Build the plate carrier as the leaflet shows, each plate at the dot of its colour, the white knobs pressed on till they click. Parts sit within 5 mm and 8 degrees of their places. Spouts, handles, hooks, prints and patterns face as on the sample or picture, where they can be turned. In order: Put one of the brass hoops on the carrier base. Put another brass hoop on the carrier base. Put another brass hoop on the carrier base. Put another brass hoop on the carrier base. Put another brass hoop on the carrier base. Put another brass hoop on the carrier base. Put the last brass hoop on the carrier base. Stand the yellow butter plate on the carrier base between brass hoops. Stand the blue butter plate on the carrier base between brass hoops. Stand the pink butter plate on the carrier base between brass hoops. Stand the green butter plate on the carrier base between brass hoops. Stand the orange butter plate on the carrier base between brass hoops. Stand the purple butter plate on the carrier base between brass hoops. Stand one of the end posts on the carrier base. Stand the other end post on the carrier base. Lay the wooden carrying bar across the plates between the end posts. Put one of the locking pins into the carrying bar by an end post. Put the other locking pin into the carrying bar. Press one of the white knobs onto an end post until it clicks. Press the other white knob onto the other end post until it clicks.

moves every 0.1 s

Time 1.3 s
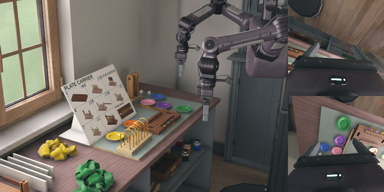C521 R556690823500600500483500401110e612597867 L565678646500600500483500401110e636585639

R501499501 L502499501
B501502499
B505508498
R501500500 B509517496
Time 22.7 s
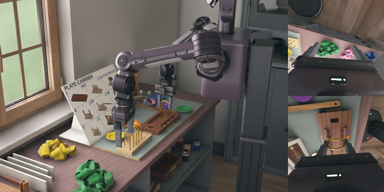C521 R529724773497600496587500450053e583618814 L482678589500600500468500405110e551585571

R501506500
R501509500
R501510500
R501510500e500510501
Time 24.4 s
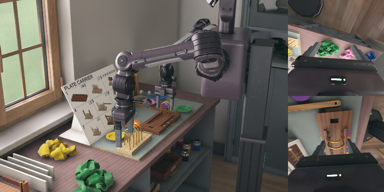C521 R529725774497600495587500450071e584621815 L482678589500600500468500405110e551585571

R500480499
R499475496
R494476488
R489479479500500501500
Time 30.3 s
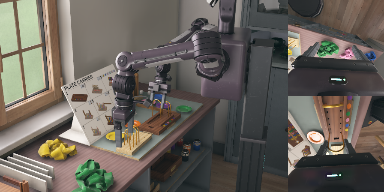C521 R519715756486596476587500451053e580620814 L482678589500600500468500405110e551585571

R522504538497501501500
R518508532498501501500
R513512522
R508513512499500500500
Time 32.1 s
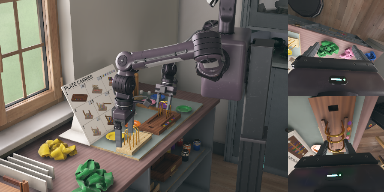C521 R526724768484595474586501449053e597624817 L482678589500600500468500405110e551585571

R500502499
R500503499
R500506500
R501509500
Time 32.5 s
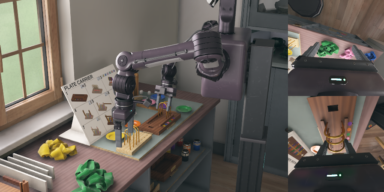C521 R526726768485595474586500449053e595624817 L482678589500600500468500405110e551585571

R501510501
R501510501
R501510501
hold
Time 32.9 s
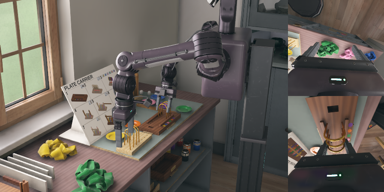C521 R526727768484595474586500449053e595625816 L482678589500600500468500405110e550585571

R501509501
hold
hold
R501505501
R501501501500500500518e498498500
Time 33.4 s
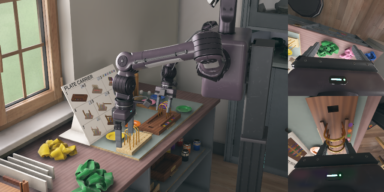C521 R526727768484595474586500450053e595625816 L482678589500600500468500405110e550585571

Re498497500
hold
hold
R502499500
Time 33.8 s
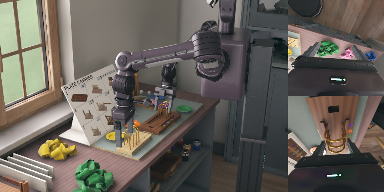C521 R526728768485595474586500450071e594624816 L482678589500600500468500405110e551585571

hold
R501498500
R501493500
R501486500
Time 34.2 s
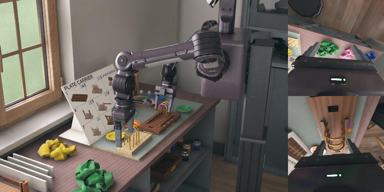C521 R526725768484595474586500450071e595624816 L482678589500600500468500405110e551585571

R500480498
R499475496
R495475488
R489479479501500500500
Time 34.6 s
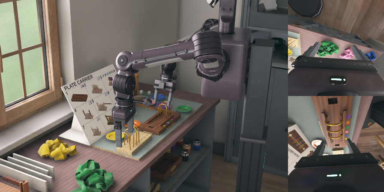C521 R524715764484595474586500449071e596622817 L482678589500600500468500405110e551585571

R483486469502499499500
R479492462e453492490
R478497457502500499500
R477499456502500499500
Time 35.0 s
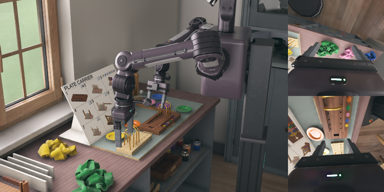C521 R514712747486596477587501450071e577619813 L482678589500600500468500405110e550584571

R477500455501499499500
R477499457501499499500e452500472
R477500457502499500500e453498467
R477499457502500500500
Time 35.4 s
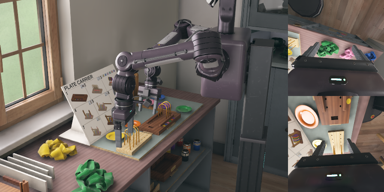C521 R503712728488597479587501451071e555619800 L482678589500600500468500405110e551585571

R477499456502500499500
R477500457
R478501458501499500500
R480503462501499500500e474501459
